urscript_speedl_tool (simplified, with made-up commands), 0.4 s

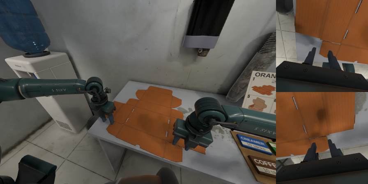R 178 399 186, -9 100 4, 92 10 -37, 40. L -157 402 308, 9 99 -5, 92 -10 -37, 40. Base. Head 15 35. Camera 442, 0 58 82, 100 0 0

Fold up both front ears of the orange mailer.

right: speedl(in_tool([-0.014, 0.023, 0.063, 0.03, 0.00, 0.03]), a=5)
right: rq_move(163)
left: speedl(in_tool([0.008, 0.012, 0.066, 0.00, 0.00, 0.00]), a=5)
left: rq_move(161)
set_base([0.000, 0.000, 0.000])
set_head([0.00, 0.00])
